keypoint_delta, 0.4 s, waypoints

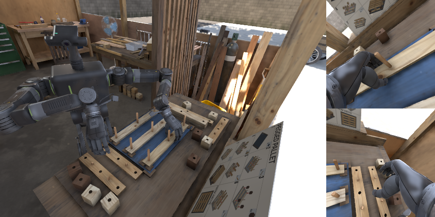R -218 540 469, 18 98 2, 25 -2 -97, 62, tips 15 8 125, 21 85 126, 3 85 126, -12 86 122, -28 88 109. L 88 679 665, 1 99 -10, -78 8 62, 45, tips 15 -18 124, 21 -77 126, 4 -77 126, -13 -77 121, -28 -73 110. Base. Camera 726, 3 58 82, 100 -5 0

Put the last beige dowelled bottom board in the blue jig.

R500500500499500504501500495t500499500i500500500m500500500r500500500l500500500 L505501497504497496480503515t500483497i500509498m500505499r500502500l500500500 B500500500
